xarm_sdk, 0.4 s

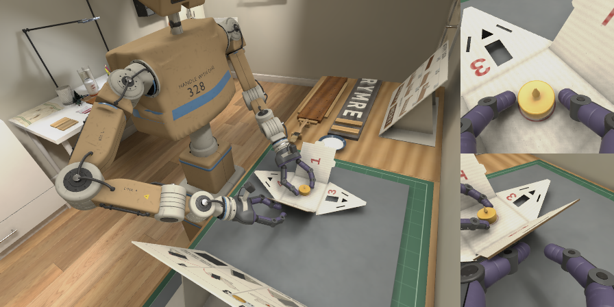R 477 -254 938, 61 64 -46, 72 -69 0, 14, tips 0 -16 146, 0 15 147. L 489 -82 872, 67 -46 -59, -57 -82 0, 43, tips 0 30 146, 0 -30 146. Base. Camera 677 -685 1529, -49 62 -61, 84 52 -14
right.set_servo_cartesian([477.2, -254.3, 938.1, -179.9, -62.3, 46.2])
right.set_gripper_position(92)
right.move_thumb(0.0, -15.6, 146.1)
right.move_index(0.0, 14.8, 146.7)
left.set_servo_cartesian([489.5, -82.3, 872.1, 180.0, -54.0, -34.7])
left.set_gripper_position(291)
left.move_thumb(0.0, 29.8, 145.8)
left.move_index(0.0, -29.9, 146.3)
base.move(0.0, 0.0, 0.0)

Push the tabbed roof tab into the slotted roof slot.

right.set_servo_cartesian([477.0, -254.6, 938.4, -179.9, -62.3, 46.2])
right.set_gripper_position(93)
right.move_thumb(0.0, -15.8, 146.2)
right.move_index(0.0, 15.0, 147.2)
left.set_servo_cartesian([469.1, -75.3, 900.5, 180.0, -53.9, -35.8])
left.set_gripper_position(326)
left.move_thumb(0.0, 32.9, 145.8)
left.move_index(0.0, -32.7, 146.3)
base.move(0.0, -0.1, 0.0)
